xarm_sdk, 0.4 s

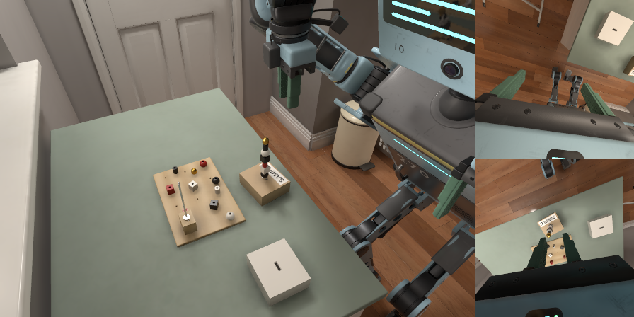R 436 -184 286, -6 1 -100, 20 98 0, 31. L 420 206 278, 0 0 -100, 0 -100 0, 110. Base. Camera 778 251 617, -34 -66 -67, -88 48 -3
right.set_servo_cartesian([436.0, -183.9, 286.0, -179.7, -3.5, 168.6])
right.set_gripper_position(240)
left.set_servo_cartesian([420.4, 206.3, 277.7, 179.9, 0.1, 0.1])
left.set_gripper_position(850)
base.move(0.0, 0.0, 0.0)

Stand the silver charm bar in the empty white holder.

right.set_servo_cartesian([492.6, -197.1, 262.0, -179.6, -8.2, 152.3])
right.set_gripper_position(231)
left.set_servo_cartesian([420.2, 206.4, 277.8, 179.9, 0.1, 0.1])
base.move(-0.1, -0.1, 0.0)
